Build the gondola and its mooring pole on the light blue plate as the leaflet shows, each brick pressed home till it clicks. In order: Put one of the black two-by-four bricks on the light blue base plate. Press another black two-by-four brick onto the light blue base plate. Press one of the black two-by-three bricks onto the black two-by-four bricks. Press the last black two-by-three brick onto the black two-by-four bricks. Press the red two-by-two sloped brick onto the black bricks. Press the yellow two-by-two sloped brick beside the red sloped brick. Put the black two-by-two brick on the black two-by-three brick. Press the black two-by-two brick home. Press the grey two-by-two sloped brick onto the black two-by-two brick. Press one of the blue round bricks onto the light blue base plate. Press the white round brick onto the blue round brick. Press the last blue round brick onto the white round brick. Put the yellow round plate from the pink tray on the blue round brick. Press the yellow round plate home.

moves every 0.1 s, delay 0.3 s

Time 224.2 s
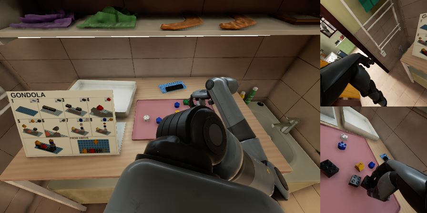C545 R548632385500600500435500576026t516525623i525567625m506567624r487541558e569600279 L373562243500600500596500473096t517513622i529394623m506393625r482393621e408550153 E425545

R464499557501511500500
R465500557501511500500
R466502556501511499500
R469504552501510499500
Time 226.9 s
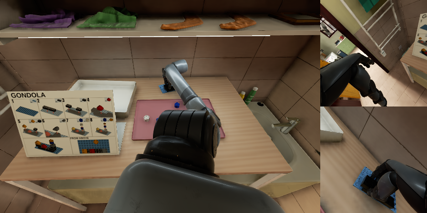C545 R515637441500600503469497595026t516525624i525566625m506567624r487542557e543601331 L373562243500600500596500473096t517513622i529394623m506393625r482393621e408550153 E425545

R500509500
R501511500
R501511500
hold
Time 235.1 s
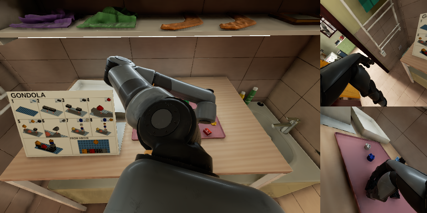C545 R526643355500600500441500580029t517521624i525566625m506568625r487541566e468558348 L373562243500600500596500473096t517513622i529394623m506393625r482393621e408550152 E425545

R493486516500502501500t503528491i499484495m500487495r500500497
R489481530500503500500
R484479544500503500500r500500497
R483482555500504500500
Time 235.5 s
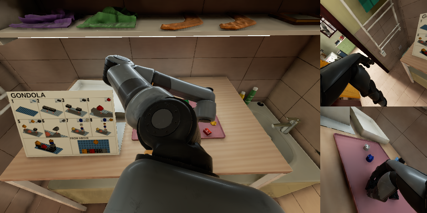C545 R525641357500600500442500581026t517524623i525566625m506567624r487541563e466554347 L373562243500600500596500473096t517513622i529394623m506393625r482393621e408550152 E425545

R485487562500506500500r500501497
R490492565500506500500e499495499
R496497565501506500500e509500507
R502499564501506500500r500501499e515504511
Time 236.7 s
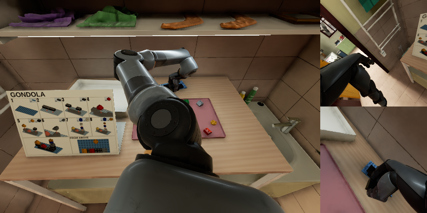C545 R526632431500600498461501592026t516524623i525566625m506567624r486543557e483558354 L373562243500600500596500473096t517513622i529394623m506393625r482393621e408550152 E425545

R517504519501502500500e530517500
R510505509501502500500e518512500
R504506503e506509498
R501505500e502508499
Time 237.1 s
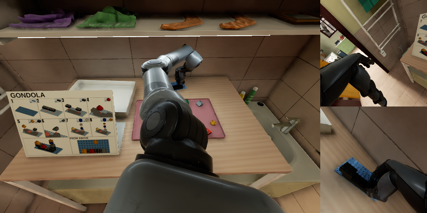C545 R536632447500600499466501594026t516524623i525566625m506567624r486543557e500567357 L373562243500600500596500473096t517513622i529394623m506393625r482393621e408550152 E425545

R500503500
hold
hold
hold
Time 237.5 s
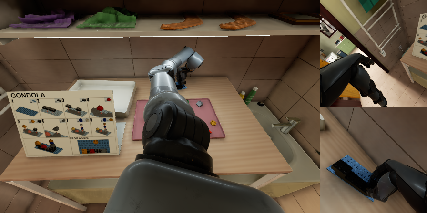C545 R538634449500600499467500595026t516524623i525566625m506567624r486543557e503571356 L373562243500600500596500473096t517513622i529394623m506393625r482393621e408550152 E425545

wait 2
R500502499500502500500
R500504498500505500500e493507498
R500504498501506501500e491509497
R500504499501506501500e493508497
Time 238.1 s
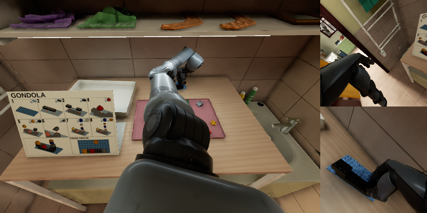C545 R538635449500600500468500595026t516524623i525566625m506567624r486543557e502571356 L373562243500600500596500473096t517513622i529394623m506393625r482393621e408550152 E425545

hold
hold
hold
hold
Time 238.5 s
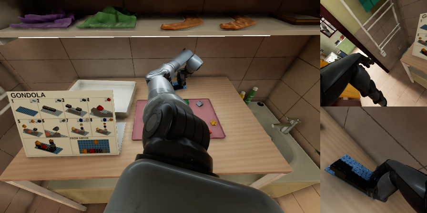C545 R538637449499600501475499597026t516524623i525566625m506567624r486543557e499574355 L373562243500600500596500473096t517513622i529394623m506393625r482393621e408550152 E425545

hold
R499500499
R499500498
R499501499499500500500
R500501500
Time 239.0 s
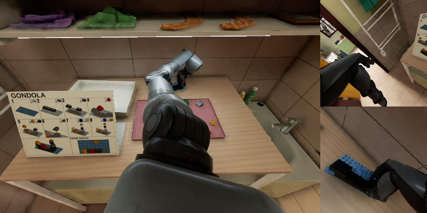C545 R538637449499600501476499597026t516524623i525566625m506567624r486543557e499574355 L373562243500600500596500473096t517513622i529394623m506393625r482393621e408550152 E425545

R501502501
R501502501
R501502501
hold
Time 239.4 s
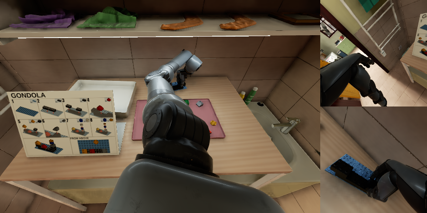C545 R538637448499600500476500597026t516524623i525565625m506567624r486543557e499574355 L373562243500600500596500473096t517513622i529394623m506393625r482393621e408550152 E425545

R500503501
R500505501
R500507501
R500509501
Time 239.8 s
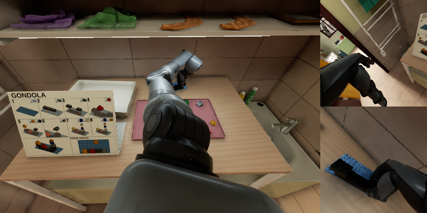C545 R538637449499600500476500597026t516524623i525565625m506567624r486543557e500574355 L373562243500600500596500473096t517513622i529394623m506393625r482393621e408550153 E425545

R500511500
R500512500
Re500509497
hold
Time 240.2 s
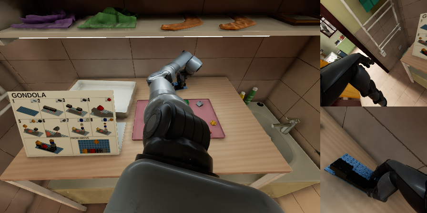C545 R538639450499600500476499597026t517524623i525565625m506567624r486543557e501575356 L373562243500600500596500473096t517513622i529394623m506393625r482393621e408550153 E425545

R499507501
R499504501
R499503501
R500501500500500500500
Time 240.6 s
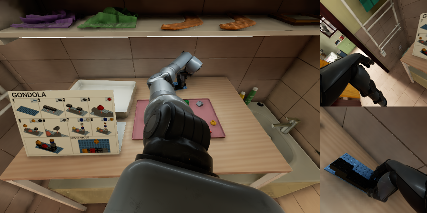C545 R538638450499600500476499597026t516524623i525565625m506567624r486543557e501576356 L373562243500600500596500473096t517513622i529394623m506393625r482393621e408550153 E425545

R500501500
hold
hold
hold
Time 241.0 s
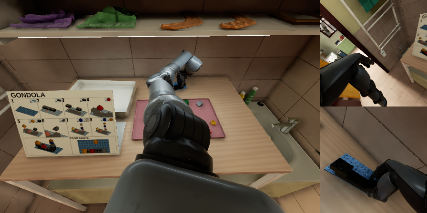C545 R538638449499600500476500597026t516524623i525565625m506567624r486543557e501576355 L373562243500600500596500473096t517513622i529394623m506393625r482393621e408550153 E425545

hold
R500500500t501515497i499492498m500493498
Rt500501500i500499500m500499500
R500500500t500499500i500501500m500501500
R500499500t500499500i500502500m500502500
R500498500t500499500i500502500m500502500
R500496500t500498500i500503500m500503500
R501491498t500493500i501509500m500508500r500499503
R502485493i501510500m500508500r500499505
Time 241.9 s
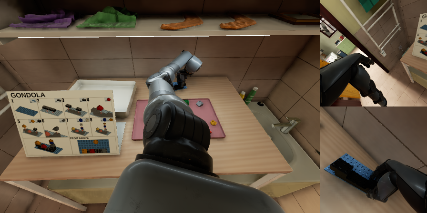C545 R538638449499600500476500597031t516521624i525568625m506569624r486543557e500576355 L373562243500600500596500473096t517513622i529394623m506393625r482393621e408550152 E425545

R504481483500499500500r500499505
R507480471500497500500t501499500r500499505
R511484456500496500500m500501500r500499505
R514488444499495500500
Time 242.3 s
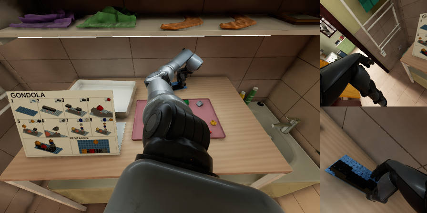C545 R538634448499600500476499597043t516516624i526576625m506576625r487542560e498575355 L373562243500600499596500473096t517513622i529394623m506393625r482393621e408550152 E425545

R516494438499494500500
R517498435499494500500e485501495
R517500434499494500500e490501496
R517501434498494500500e496504497
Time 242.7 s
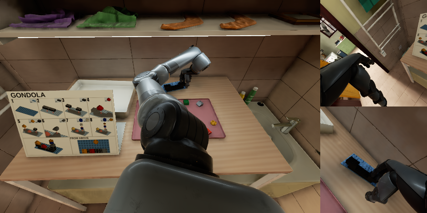C545 R543627427499600501470499595047t517515624i526579625m506578625r487540566e485575352 L373562243500600499596500473096t517513622i529394623m506393625r482393621e408550152 E425545

R517501435498494500500e501506498
R517502434499494500500e506508499
R518504434499494500500e511510500
R518507434499494500500e516512501
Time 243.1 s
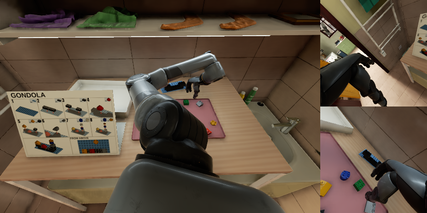C545 R550627399500600501462499592047t517515624i526579625m506578625r487540566e482576350 L373562243500600499596500473096t517513622i529394623m506393625r482393621e408550152 E425545

R518510436499494500500e521505505
R516513440499494500500e525490511
R513513450499495500500e526484512
R510513463e522487509
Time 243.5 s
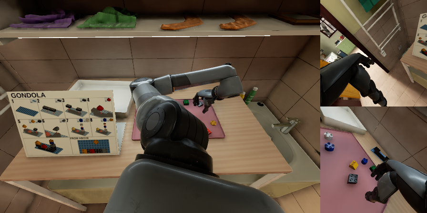C545 R557629371500600501454499589047t517515624i526579625m506578625r487540566e488580351 L373562243500600500596500473096t517513622i529394623m506393625r482393621e408550152 E425545

R506510479499498500500e512504501
R502507490e502516495
R500505496e498515495
R500503499499500500500
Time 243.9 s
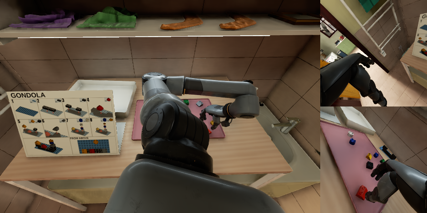C545 R562634352500600501449499586047t517515624i526579625m506578625r487540566e497576354 L373562243500600500596500473096t517513622i529394623m506393625r482393621e408550152 E425545

hold
hold
hold
hold
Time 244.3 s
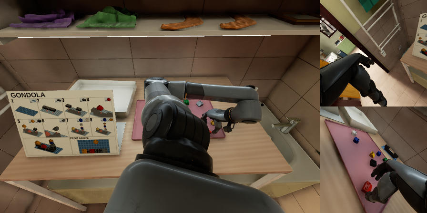C545 R562636350500600500448500586047t517515624i526579625m506578625r487540566e497580353 L373562243500600500596500473096t517513622i529394623m506393625r482393621e408550152 E425545

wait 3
R501500500500500499500
R503499501499501498500e496506497
R506499502498502496500e495512494
R509498502498503494500e494517491
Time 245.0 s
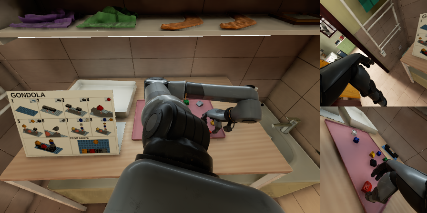C545 R562636350500600500448500586047t517515624i526579625m506578625r487540566e496580353 L373562243500600500596500473096t517513622i529394623m506393625r482393621e408550152 E425545

R510497504499504493500e492523487
R511496506499504492500e492528483
R511496508499504491500e492532478
R509496511500504491500e493535473
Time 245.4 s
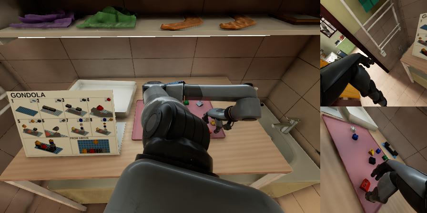C545 R566635351507600497451506587047t517515624i526579625m506578625r487540566e494587349 L373562243500600500596500473096t517513622i529394623m506393625r482393621e408550152 E425545

R504497513501503492500e494537468
R499498515502501493500e496538463
R495500516503500495500e501539457
R491503514504499498500e508538452
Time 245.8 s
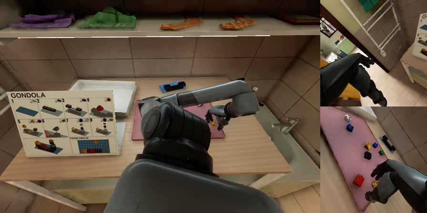C545 R570634355518598495457512590047t517515624i526579625m506578625r487540566e491598341 L373562243500600500596500473096t517513622i529394623m506393625r482393621e408550152 E425545

R490505509504497501500e516536448
R492506503504496504500e525531447
R495506496504496507500e530525449
R497505490503496509500e532518452
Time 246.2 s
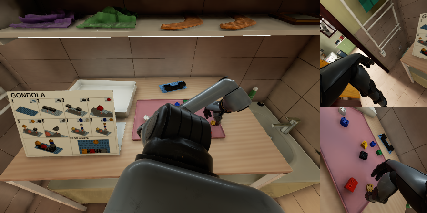C545 R568634361525597498459513590047t517515624i526579625m506578625r487540566e492614323 L373562243500600499596500473096t517513622i529394623m506393625r482393621e408550152 E425545

R498502485501496509500e531512457
R498500483500497509500e529507462
R498500483499498508500e525504466
R498500484498498507500e521501471
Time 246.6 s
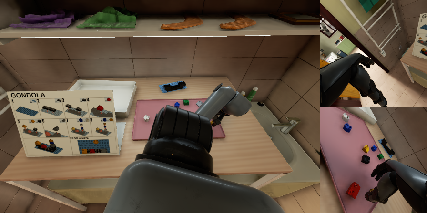C545 R565636361517599503453505588047t517515624i526579625m506578625r487540566e503626302 L373562243500600499596500473096t517513622i529394623m506393625r482393621e408550152 E425545

R498499486498498507500e517500478
R498499490499499505500e512499484
R499499494499500503500e506499490
hold
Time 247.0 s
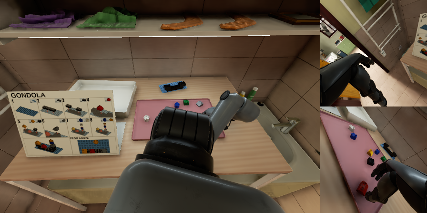C545 R563636353504600501449501586047t517515624i526579625m506578625r487540566e516627284 L373562243500600500596500473096t517513622i529394623m506393625r482393621e408550152 E425545

hold
hold
hold
R500504500e496501501
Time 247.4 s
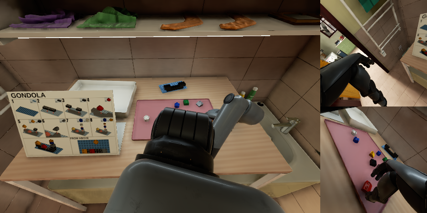C545 R562636350500600500448500586047t517515624i526579625m506578625r487540566e517627282 L373562243500600500596500473096t517513622i529394623m506393625r482393621e408550152 E425545

R499509500e492501503
R498512500e489501504
R499512500e490501504
R500509500e492501505
R500506500e492501506
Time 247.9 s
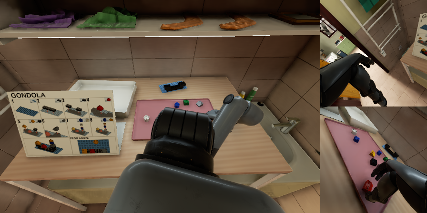C545 R562639351500600500448500586047t517515624i526579625m506578625r487540566e514627283 L373562243500600500596500473096t517513622i529394623m506393625r482393621e408550152 E425545

R499503501500499500500e493500507
R498501503e493500509
R497500505e493500510
R496500506e493500510
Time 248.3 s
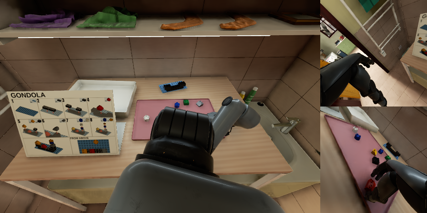C545 R562642350500600500448500586047t517515624i526579625m506578625r487540566e511628285 L373562243500600500596500473096t517513622i529394623m506393625r482393621e408550152 E425545

R497500506e493500510
R497500505e493500509
R497500503e495500506
R499499502
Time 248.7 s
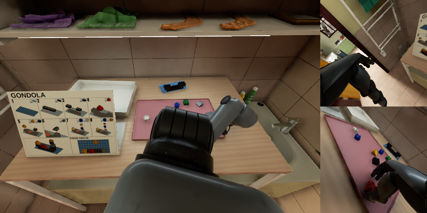C545 R560642353500600500448500585047t517515624i526579625m506578625r487540566e509627290 L373562243500600500596500473096t517513622i529394623m506393625r482393621e408550152 E425545

R502498498
R504497495
R503498495
hold
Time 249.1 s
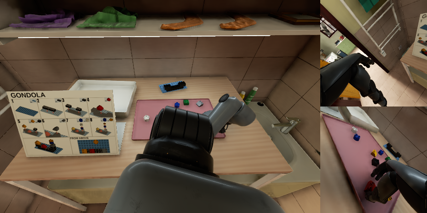C545 R560642354500600500448500585047t517515624i526579625m506578625r487540566e508627292 L373562243500600500596500473096t517513622i529394623m506393625r482393621e408550152 E425545

hold
hold
hold
R501502499500501500500t500505500i499494499m500495500
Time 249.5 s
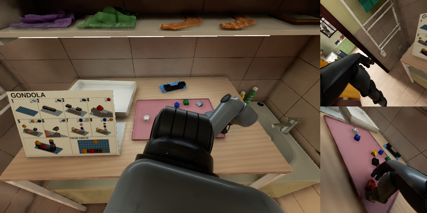C545 R561641352500600500448500585047t517515624i526579625m506578625r487540566e508627291 L373562243500600500596500473096t517513622i529394623m506393625r482393621e408550152 E425545

R501504499500502500500
R501505499500502500500t500505500i499494500m500495500
R501504499t500504500i500496500m500495500
R501503499t500504500i500496500m500495500
R500502500t500504500i500495500m500495500
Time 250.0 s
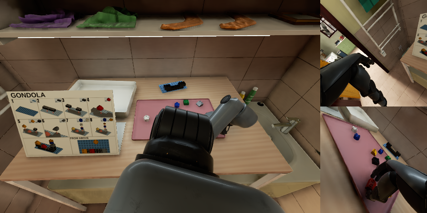C545 R561643352500600500449500586037t517520624i526573624m506573625r487540566e508627291 L373562243500600500596500473096t517513622i529394623m506393625r482393621e408550152 E425545

Rt500504500i500495500m500495500
Rt500499500i500501500m500498500
Rt500510498i500496499m500496498r500500499
Rt502521494i499491497m500492496r500500497
Rt503529490i499486496m500488495
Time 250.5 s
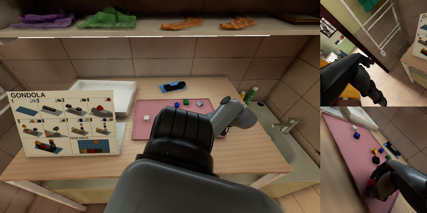C545 R561644352500600500450500586029t517523624i525568625m506568625r487540566e507627290 L373562243500600500596500473096t517513622i529394623m506393625r482393621e408550152 E425545

Rt503527491r500500497
R499499502t503527491i499486496m500486495r500500497
R498497505500501500500
R495492514r500500497
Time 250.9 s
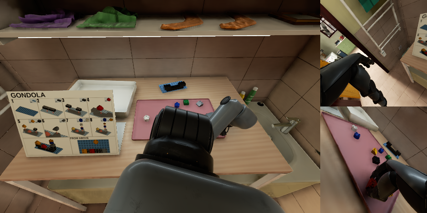C545 R561644352500600500450500586026t517525623i525568624m506567624r487540564e507627290 L373562243500600500596500473096t517513622i529394623m506393625r482393621e408550152 E425545

R490487524501502500500
R485483537500502500500r500501497
R481480548500503500500e499495530
R478481555500504500500e497493533
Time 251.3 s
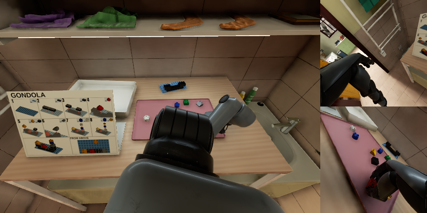C545 R559641356500600500451500587026t517525623i525568624m506567624r487541560e507627294 L373562243500600500596500473096t517513622i529394623m506393625r482393621e408550153 E425545

R476484558501504500500r500501498e497491532
R477489558501504500500e498490530
R477494559501504500500e497489529
R476498559500504500500e497488528
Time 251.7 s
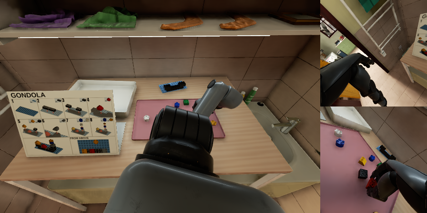C545 R551634377500600500455500589026t517525623i525568624m506567624r487542558e507624307 L373562243500600500596500473096t517513622i529394623m506393625r482393621e408550152 E425545

R476500559500504499500e498486528
R476500559501504499500e498485528
R476500559501504500500e498482529
R477500558501504500500
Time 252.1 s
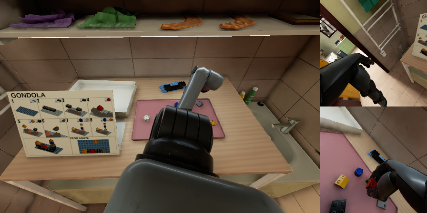C545 R541631403500600499460501592026t517525623i525568624m506567624r486542556e507619320 L373562243500600500596500473096t517513622i529394623m506393625r482393621e408550152 E425545

R477500556502504500500
R480501549502504500500
R484501540501503500500
R489502527
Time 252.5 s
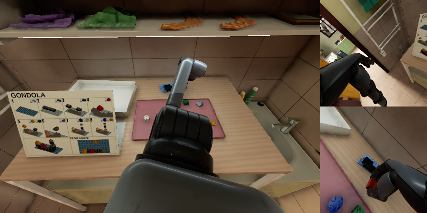C545 R531631428500600499466501594026t517525623i525568624m506567624r486542556e507610333 L373562243500600500596500473096t517513622i529394623m506393625r482393621e408550152 E425545

R493504517
R496507507501501501500
R498507502
R500506500501500500500
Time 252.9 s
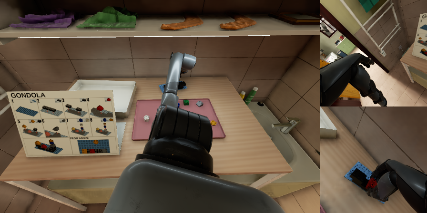C545 R525632443501600499469501595026t517525623i525568624m506567624r486542556e508602340 L373562243500600500596500473096t517513622i529394623m506393625r482393621e408550152 E425545

hold
hold
R500500500
hold
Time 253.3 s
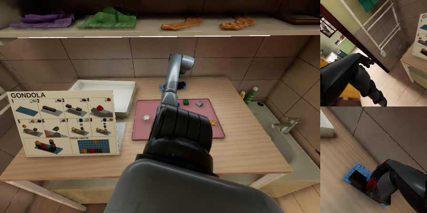C545 R525634444500600500469500595026t517525623i525568624m506567624r486542556e508603340 L373562243500600500596500473096t517513622i529394623m506393625r482393621e408550152 E425545

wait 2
R498502499
R496504499500499501500
R496505499500498501500
R497505499
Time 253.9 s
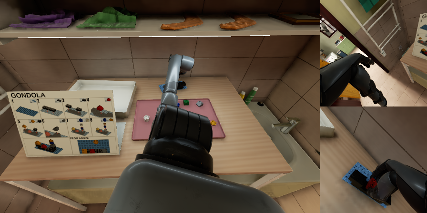C545 R524635444500600500469500595026t517525623i525568624m506567624r486542556e508603340 L373562243500600500596500473096t517513622i529394623m506393625r482393621e408550152 E425545

R498503499500499500500
hold
hold
hold
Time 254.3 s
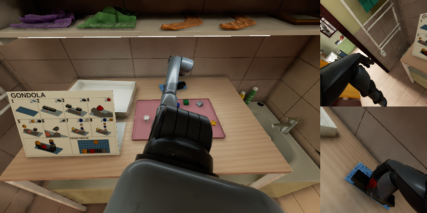C545 R523637444499600500467499595026t517525623i525568624m506567624r486542556e507603339 L373562243500600500596500473096t517513622i529394623m506393625r482393621e408550152 E425545

hold
R499500499500499501500
R498500498
R499501499500499501500
R499502500
R500502501
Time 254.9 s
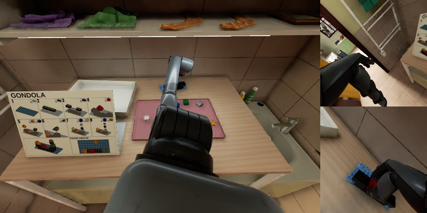C545 R523637444499600500466499594026t517525623i525568624m506567624r486542556e507603339 L373562243500600500596500473096t517513622i529394623m506393625r482393621e408550152 E425545

R500502501
hold
R501502501
R501503501
